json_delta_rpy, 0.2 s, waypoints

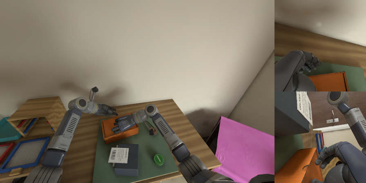R 546 19 93, 46 52 -72, -53 81 26, 29, tips 14 25 124, 24 70 126, 6 69 126, -10 40 66, -21 39 59. L 644 29 134, -16 -84 -52, -85 -15 50, 79, tips 15 0 125, 21 -94 126, 4 -94 125, -12 -94 122, -28 -95 107. Base. Camera 120 -17 644, 81 -16 -56, -19 -98 0

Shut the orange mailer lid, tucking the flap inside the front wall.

{"right": {"position": {"x": -0.2, "y": -0.3, "z": -2.5}, "rotation": {"roll": 0.0, "pitch": 0.5, "yaw": 0.0}, "grip": 0.33, "thumb": {"thumb_x": 4.9, "thumb_y": -2.4, "thumb_z": 1.0}, "index": {"index_x": 0.0, "index_y": -3.0, "index_z": 0.0}, "middle": {"middle_x": 0.0, "middle_y": -2.5, "middle_z": 0.0}, "ring": {"ring_x": 0.0, "ring_y": 0.2, "ring_z": 0.0}, "little": {"little_x": 0.3, "little_y": 0.0, "little_z": 0.0}}, "left": {"position": {"x": -1.2, "y": 0.5, "z": -0.1}, "rotation": {"roll": 0.3, "pitch": 0.2, "yaw": 0.2}, "grip": 0.81, "thumb": {"thumb_x": -0.4, "thumb_y": -0.4, "thumb_z": -0.1}, "index": {"index_x": 0.0, "index_y": 1.9, "index_z": 0.0}, "middle": {"middle_x": 0.0, "middle_y": 1.9, "middle_z": 0.0}, "ring": {"ring_x": 0.0, "ring_y": 1.9, "ring_z": 0.0}, "little": {"little_x": 0.5, "little_y": 5.0, "little_z": 1.5}}, "base": {"forward": 0.0, "left": -0.1, "turn_left": 0.0}}
